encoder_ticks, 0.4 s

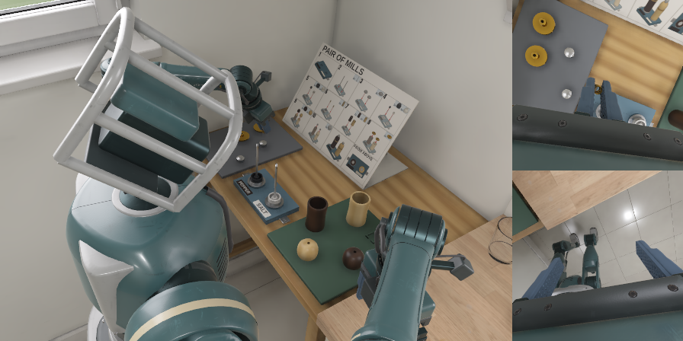R joints -15 130 36 122 -49 82 -133, 333 -250 324, 0 0 -100, 0 -100 0, 110. L joints 84 96 -87 115 -108 68 44, 409 498 161, 40 16 -90, 37 -93 0, 11. Torso joints 450. Base. Camera 15 -558 977, 25 71 -66, 95 -32 2
1881,3529,2452,3439,1489,2978,536,110,3001,3144,1055,3353,814,2819,2551,11,450,0,0,2048

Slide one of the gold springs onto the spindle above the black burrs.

1882,3530,2453,3437,1490,2979,535,110,3067,3178,1086,3525,838,2940,2641,0,449,0,0,2048
